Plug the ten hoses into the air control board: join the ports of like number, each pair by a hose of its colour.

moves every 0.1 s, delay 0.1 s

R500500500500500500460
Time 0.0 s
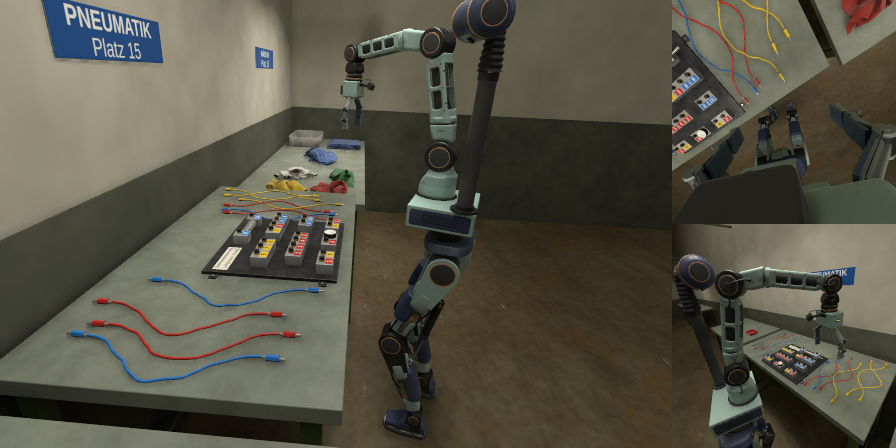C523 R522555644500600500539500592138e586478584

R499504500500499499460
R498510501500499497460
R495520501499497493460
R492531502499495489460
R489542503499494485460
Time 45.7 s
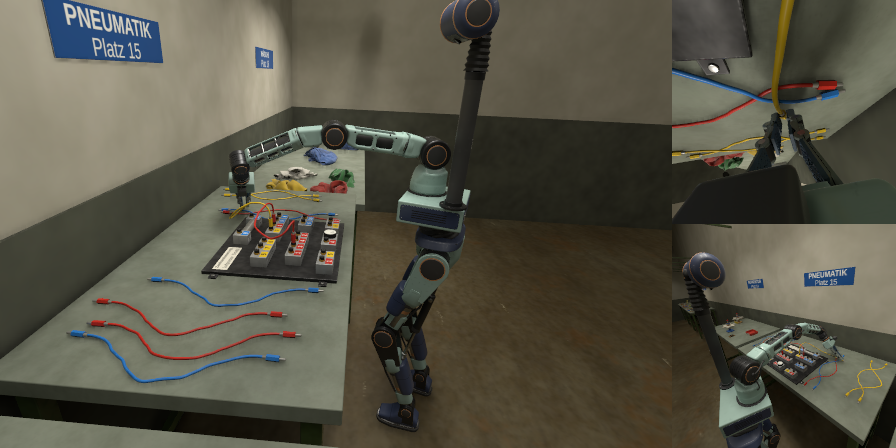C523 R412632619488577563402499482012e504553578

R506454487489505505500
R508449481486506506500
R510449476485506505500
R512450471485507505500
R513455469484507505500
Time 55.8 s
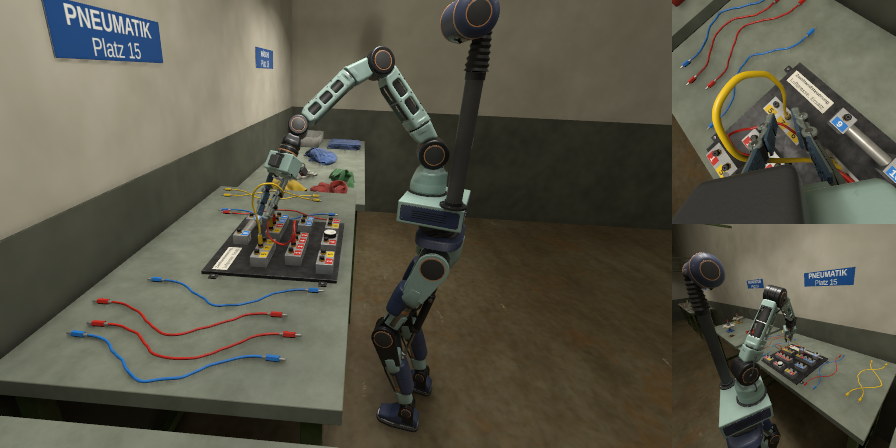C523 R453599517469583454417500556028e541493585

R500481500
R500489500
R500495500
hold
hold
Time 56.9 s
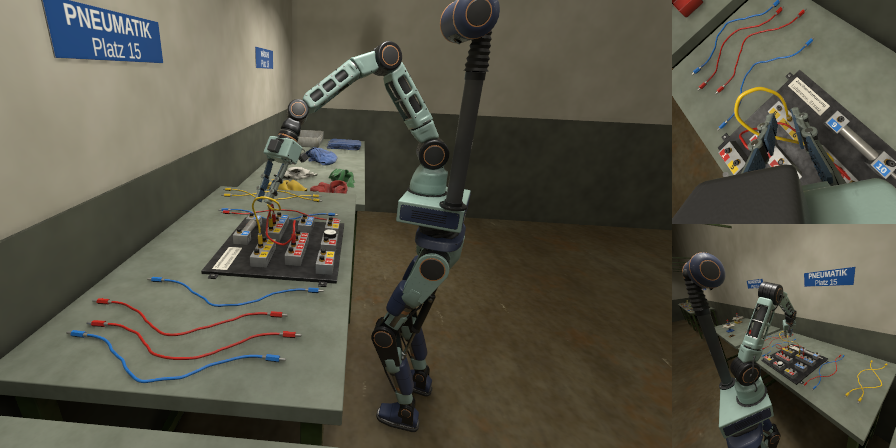C523 R454591517469583454418502557027e544491584

R496483507496518493500
R492484514494523491500
R488489521493526491500
R484494528492527491500
R483498531491526491500
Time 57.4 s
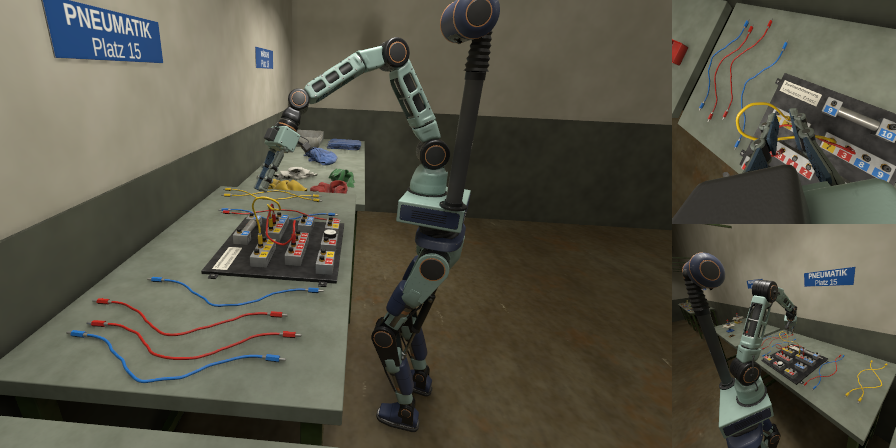C523 R450583524463583458449520584022e550488582

R481501533491527492500
R481501533491527492500
R482502531490526492500
R482503533490527492500
R482505532489527493500
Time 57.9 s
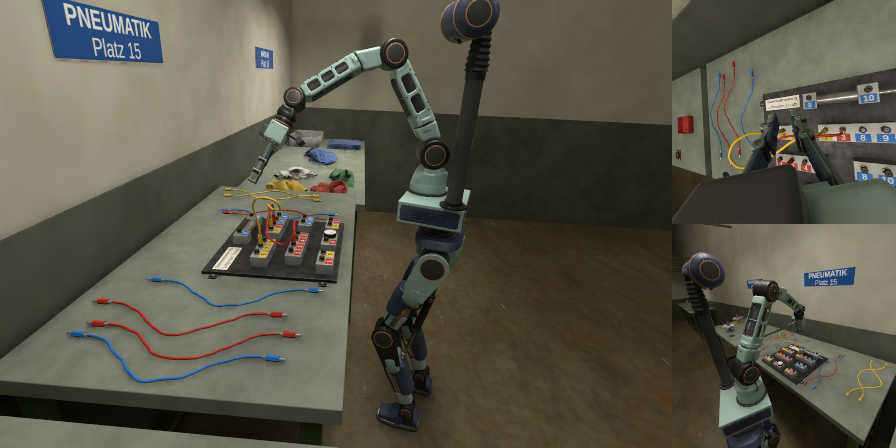C523 R440583542456582463500541591022e548489584

R481505532489527494500
R481506532489526494500
R482506532488526494500
R482507532487526494500
R482506532487526495500
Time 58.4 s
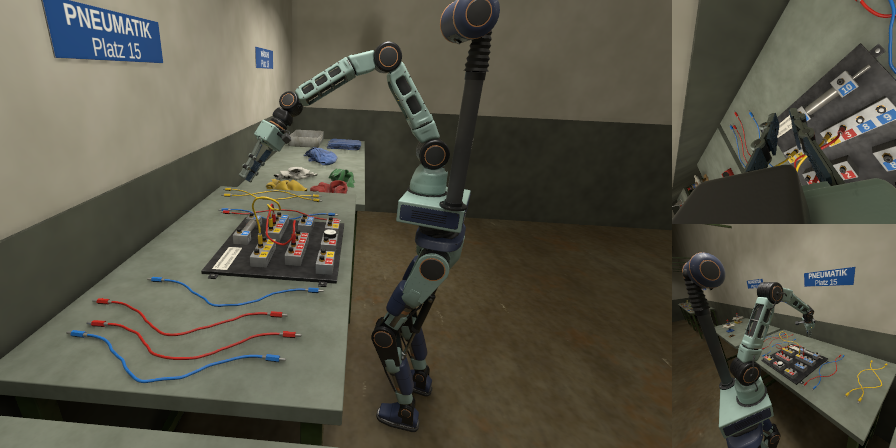C523 R431586559450580468544556571022e545491585

R482507532487525495500
R482507532486526495500
R482507531486525495500
R482506532486525496500
R482507532485525496500
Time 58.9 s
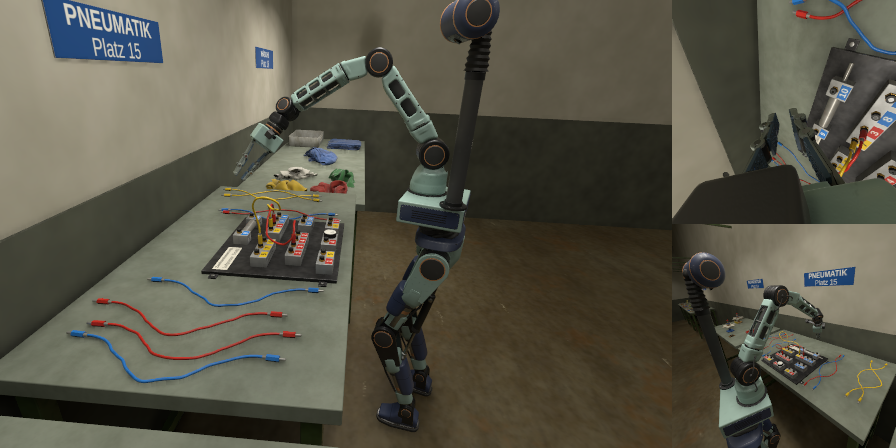C523 R421590578442577474575563519022e538496589

R483509531485525497500
R483513529484524497500
R484516527483524497500
R485520527483524498500
R487524525484524498500
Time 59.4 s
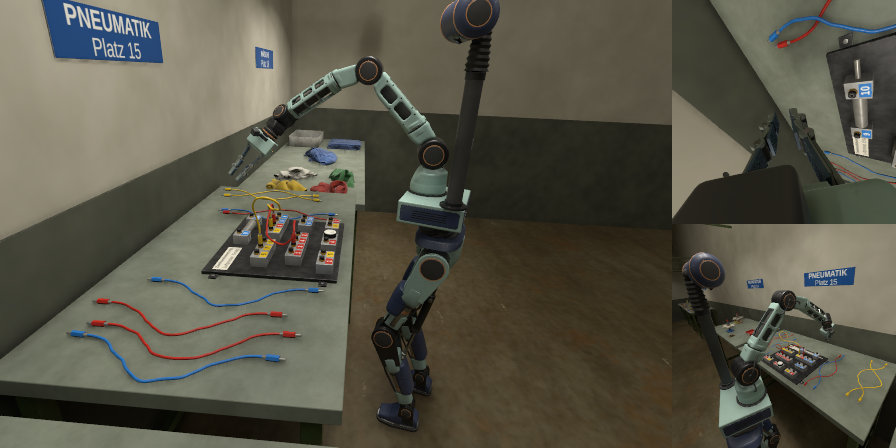C523 R412596593437574478577556469022e532501593

R487525524483524498500
R486526523482524498500
R487526524482523499500
R487525523482522499500
R487526523481523499500e487523516
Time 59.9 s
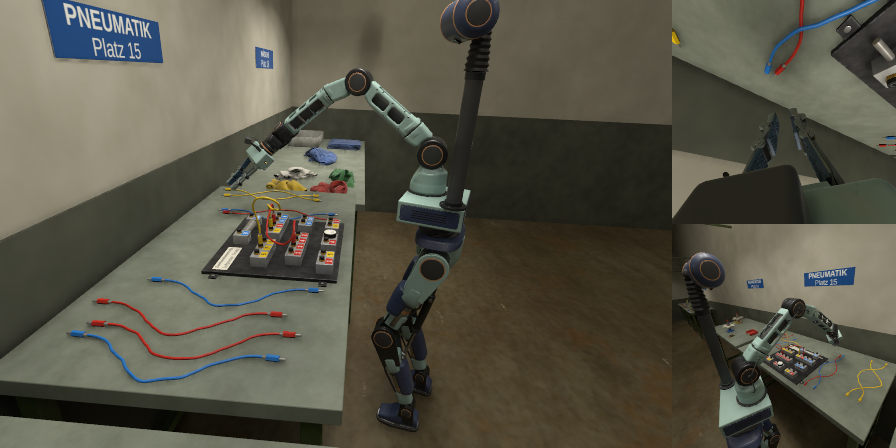C523 R405609607430570484553535423022e524511601

R487527522481522500500e488524517
R490527519483519500500
R493524514486515500500
R495521508490511500500
R497517504495506501500
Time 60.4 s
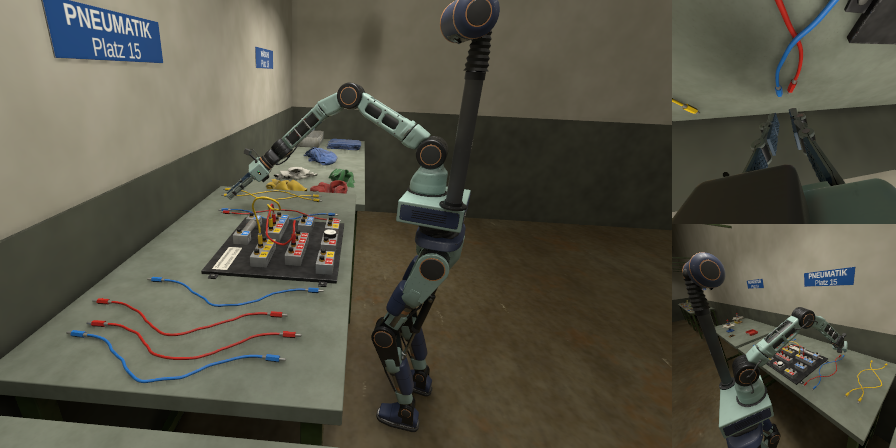C523 R399625619425565488518503402022e518526611

R499512501498502501500
R500508501
R500503499500500500500
hold
hold
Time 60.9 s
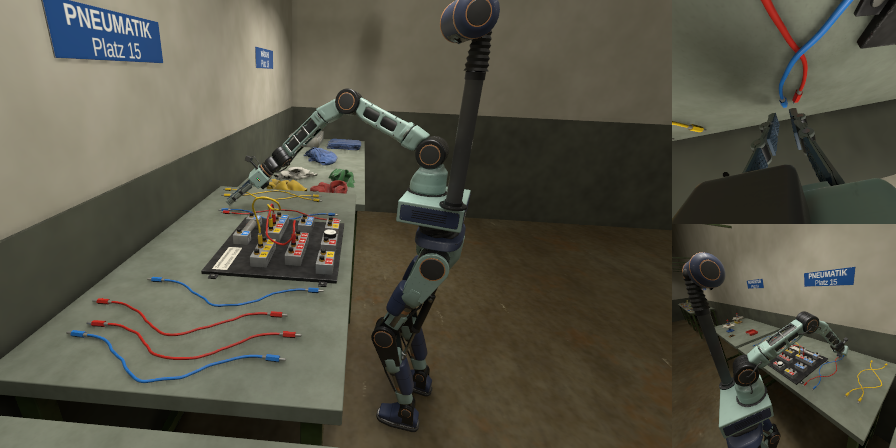C523 R399630619424564489514500401022e518528614

hold
R496502499500501499500
R492504498501502498500
R488507497501502497500
R488510497501503497500
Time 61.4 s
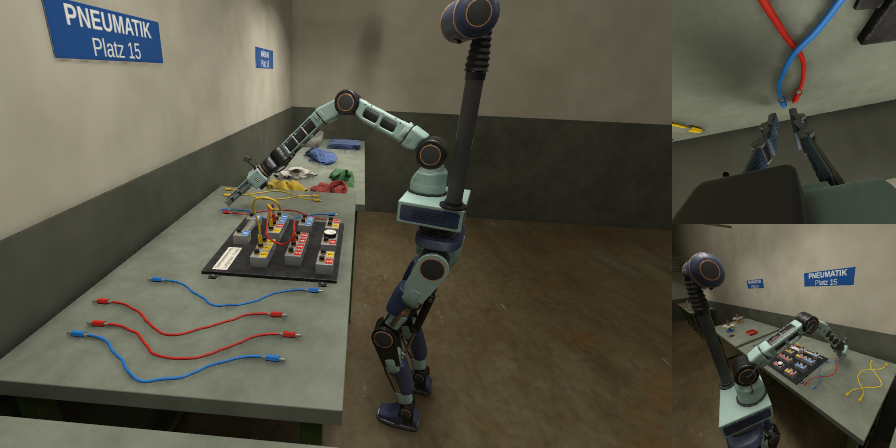C523 R397631618426566491512500401022e515531609

R492511498501502498500
R497512499500501499500
R499509501
R500506500
R500503499
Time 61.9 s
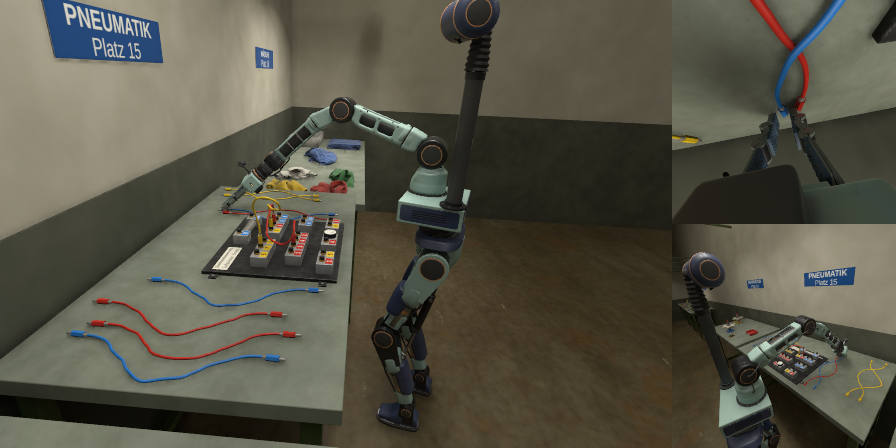C523 R394636618427568493510500401022e512535606

hold
hold
R500500501500500500478
hold
hold
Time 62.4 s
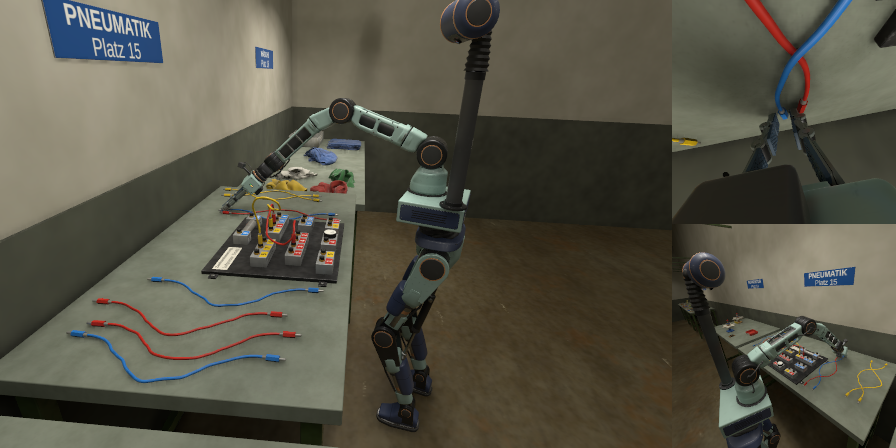C523 R394637618427568492510500401019e512536607

hold
hold
hold
hold
hold
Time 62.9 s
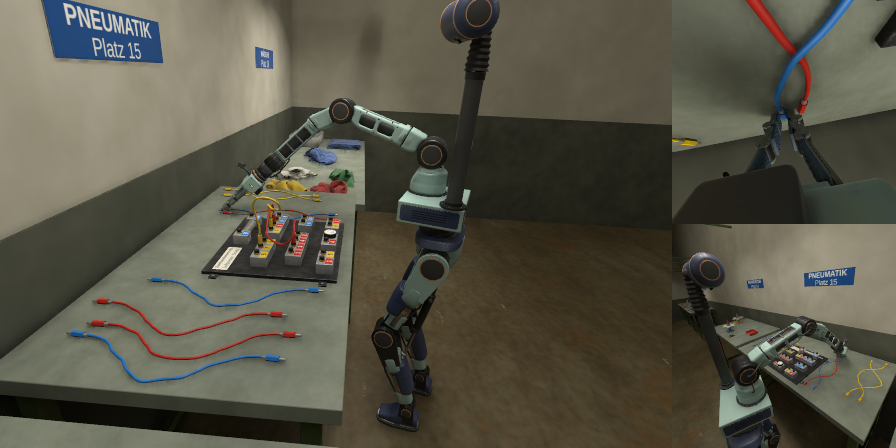C523 R394637618427568492510500401012e512536607

R500494500501499500500
R500488500502498500500
R500481500505494500500
R501477499509490500500
R502476497513485501500
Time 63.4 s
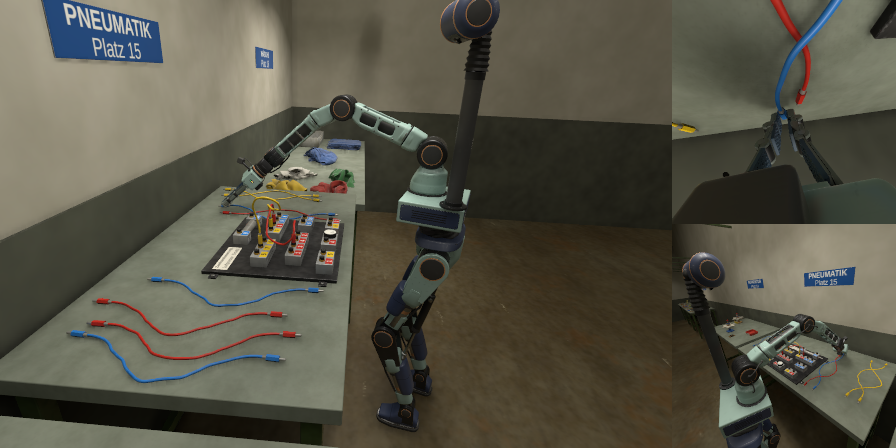C523 R394630618428569491519508402012e513531604

R505478495517480501500
R507481493518478501500
R510484491518478501500
R512485488519477502500
R512486488518477502500
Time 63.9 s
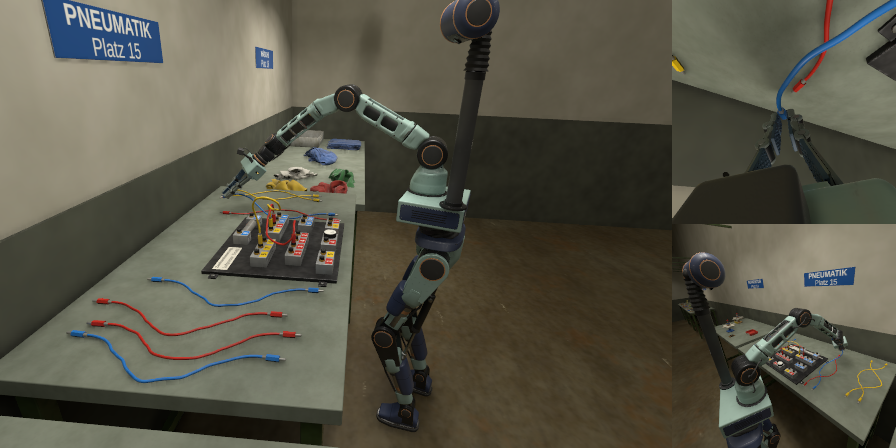C523 R398620613431571487554539425012e517522602

R513486488518476502500
R513486488518476503500
R513486487517476503500
R513486487517476503500
R512486487517476504500
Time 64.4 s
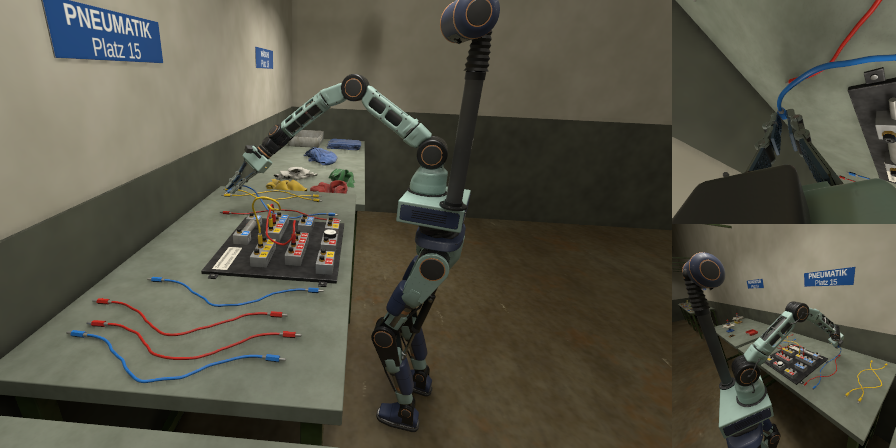C523 R404613607434573482574559467012e522515603

R513486488517477504500
R513486488516477504500
R513486487516476504500
R513488488516476505500
R513489487516475505500
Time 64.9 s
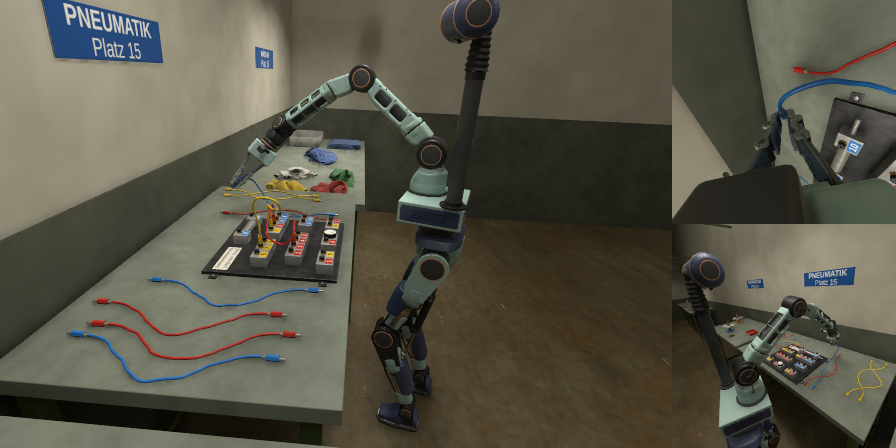C523 R412604599438575477570567527012e530506604

R514492487515476505500
R514495486515476506500
R515497485515475507500
R515498485515475507500
R516500484515476506500
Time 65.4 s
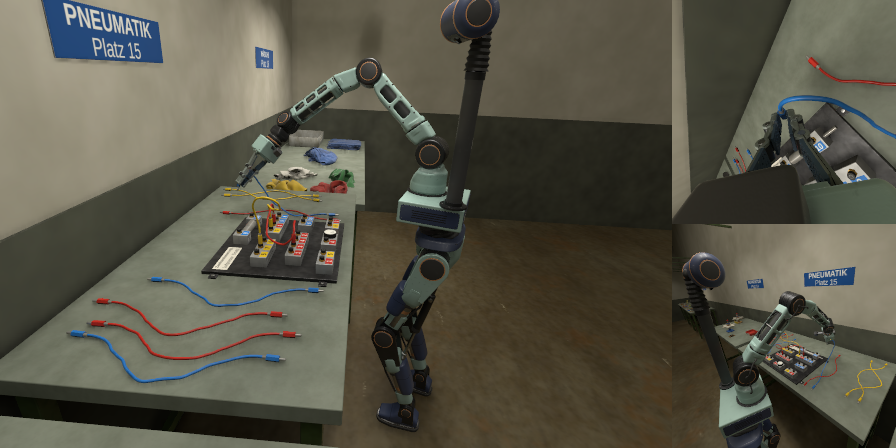C523 R420602591441575471539558572012e535502607

R516500484515476507500
R516499484514475508500
R515498485514475508500
R515497486513475508500
R515497485513475508500
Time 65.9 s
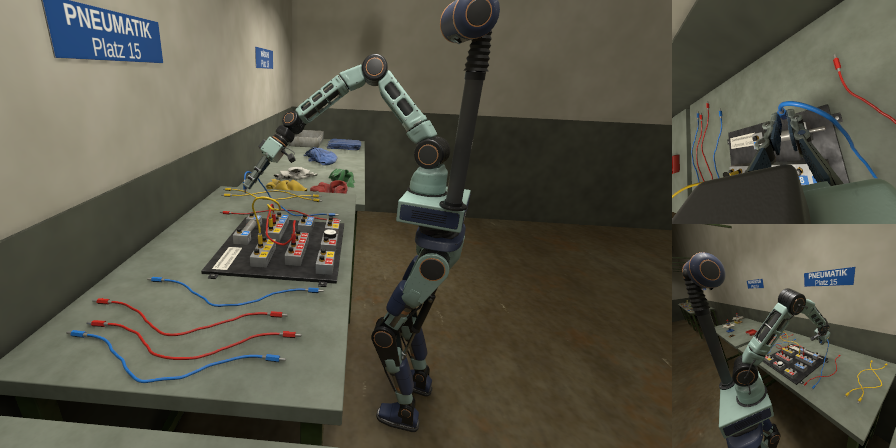C523 R427601583445576466497539592012e539500610

R512500489513476508500
R509505491513475509500
R505512495513475509500
R502518498512477509500
R501521499509481508500
